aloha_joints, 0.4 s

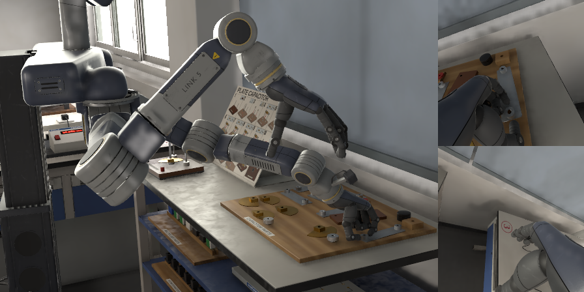R joints 90 91 -48 93 82 -97 14, 401 -493 358, 0 0 -100, 97 -26 0, 96, tips 15 -12 123, 21 106 124, 4 106 125, -13 107 122, -28 104 102. L joints -25 67 -52 21 14 -54 86, 682 -125 13, 12 -28 -95, -91 -42 0, 18, tips 17 -24 107, 17 -70 108, 6 -43 74, -10 -40 66, -21 -39 59. Torso joints 616. Base. Camera 22 -1565 651, 20 95 -24, 97 -22 -5
[-0.438, 1.164, -0.915, 0.362, 0.238, -0.941, 1.508, 0.18, 0.017, -0.024, 0.107, 0.017, -0.070, 0.108, 0.006, -0.043, 0.074, -0.010, -0.040, 0.066, -0.021, -0.039, 0.059, 1.577, 1.585, -0.831, 1.619, 1.431, -1.685, 0.243, 1.00, 0.015, -0.012, 0.123, 0.021, 0.106, 0.124, 0.004, 0.106, 0.125, -0.013, 0.107, 0.122, -0.028, 0.104, 0.102, 0.616, 0.000, 0.000, 0.000]

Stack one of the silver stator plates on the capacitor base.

[-0.442, 1.161, -0.916, 0.353, 0.234, -0.931, 1.514, 0.17, 0.017, -0.026, 0.107, 0.017, -0.067, 0.108, 0.006, -0.043, 0.073, -0.010, -0.041, 0.066, -0.021, -0.039, 0.059, 1.577, 1.585, -0.831, 1.619, 1.431, -1.686, 0.244, 1.00, 0.015, -0.012, 0.123, 0.021, 0.106, 0.124, 0.004, 0.106, 0.125, -0.013, 0.107, 0.122, -0.028, 0.104, 0.102, 0.616, 0.000, 0.000, 0.000]
